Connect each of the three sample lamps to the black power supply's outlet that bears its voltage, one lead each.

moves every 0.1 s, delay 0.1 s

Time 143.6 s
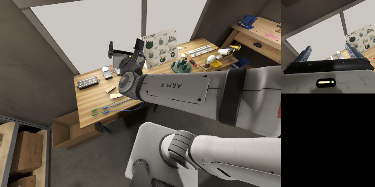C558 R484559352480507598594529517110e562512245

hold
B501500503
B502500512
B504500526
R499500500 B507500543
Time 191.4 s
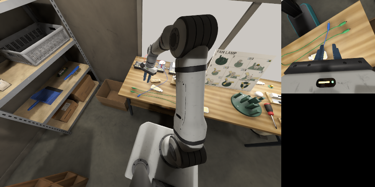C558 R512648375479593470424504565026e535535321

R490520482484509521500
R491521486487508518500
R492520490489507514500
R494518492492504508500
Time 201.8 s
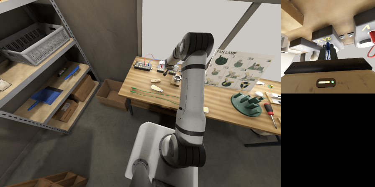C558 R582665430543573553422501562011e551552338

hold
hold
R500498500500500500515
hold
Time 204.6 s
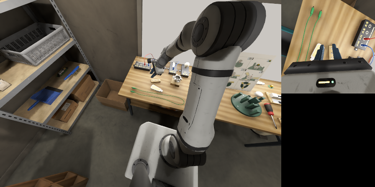C558 R522642386465592515486479597026e544525309

R463514482494514525500
R463520483494515524500
R464526485494516522500
R470532491494514517500
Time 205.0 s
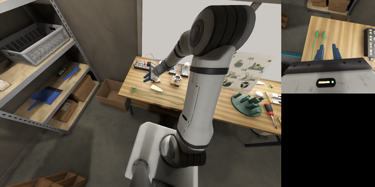C558 R507648379439577517511487599026e544528313

R478533495494511511500
R487528498495506506500
R493519499497502502500
R497510500
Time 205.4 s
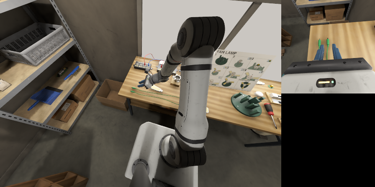C558 R498661376429568520527499596026e541537324

hold
hold
hold
R496503500500499500500
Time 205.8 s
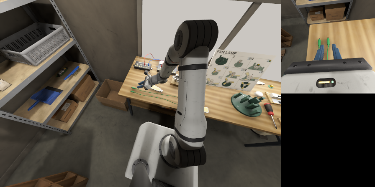C558 R497663376429568520527500596026e540539326

R491507501
R485512504500500500500
R482514505500501500500
R483516505
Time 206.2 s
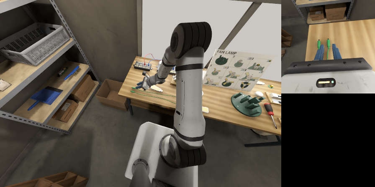C558 R493667377429568520526500596026e538541328

R485517505500501500500
R490517503
R493514502
R497509501
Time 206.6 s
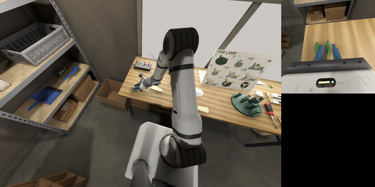C558 R487673378429568520527500596026e534546332

R498505501
hold
hold
hold
R500502500500500500474
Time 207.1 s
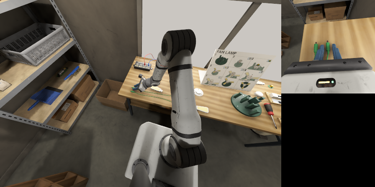C558 R487675379429567520527500596026e533548334

hold
hold
R499502498
hold
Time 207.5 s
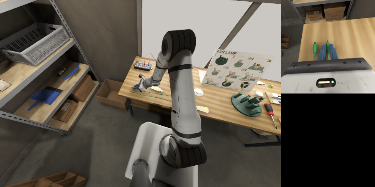C558 R487675379429567521528499596012e533549334

hold
hold
hold
R505495498498500499500
R512487497
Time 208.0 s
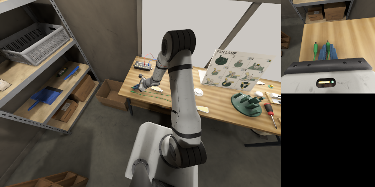C558 R487675379429567521527499596011e533549334

R522473496501500499500
R529463495505498499500
R537453495510496497500
R542448495515494494500
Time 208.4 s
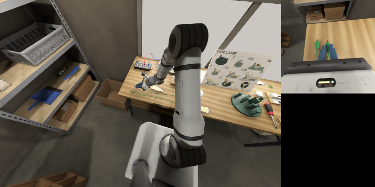C558 R494666377430568521527497596011e538541327

R545445495518492492500
R545445495520491490500
R544446495521491489500
R544446495521491487500
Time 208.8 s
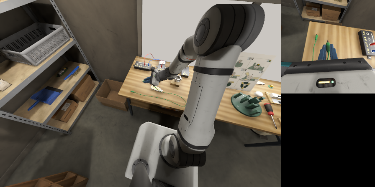C558 R512645375434569530516473595011e548525308

R543447495521490486500
R543448496521490485500
R541450496520489484500
R541452497519489482500
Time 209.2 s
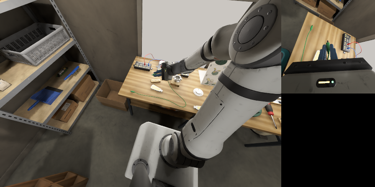C558 R529623373443570543496446584011e551515285

R541454498518490481500
R543455500517490481500
R546458503516489480500
R549462508515489479500
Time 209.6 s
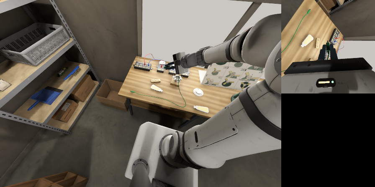C558 R546604372453571553469431566011e550511267

R552471515514489479500
R554480522513489478500
R554495530512489477500
R551508536511489477500
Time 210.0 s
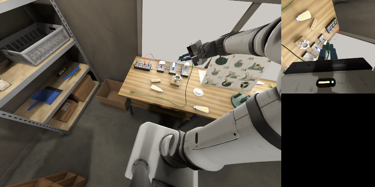C558 R567592377466572560440434546011e551511265

R546522541509489476500
R541532545508489476500
R536541546507489476500
R534547545506490476500
